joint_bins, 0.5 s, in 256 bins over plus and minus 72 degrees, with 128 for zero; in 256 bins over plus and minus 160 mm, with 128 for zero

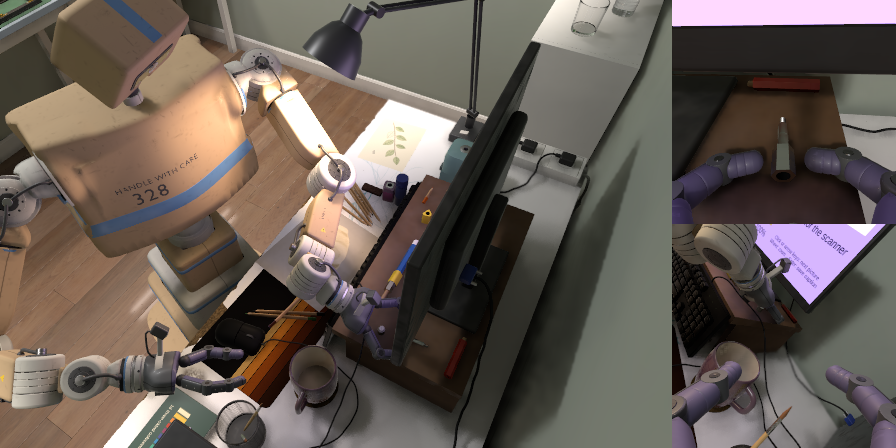R joints 41 45 -30 108 -42 0 115, 509 -133 226, 53 82 -21, 73 -32 60, 70, tips 0 -44 146, 0 43 146. L joints 65 3 -78 65 33 -84 148, 652 160 143, 80 39 -45, 44 -90 0, 30, tips 0 23 130, 0 -23 130. Torso joints 414. Base. Camera 863 -178 1020, -47 38 -79, 65 76 -3

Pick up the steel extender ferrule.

128 128 128 128 128 128 128 141 128 128 128 128 128 128 128 128 128 128 128 127 128 41 128 124 128 128 132 128 128 128 128 128
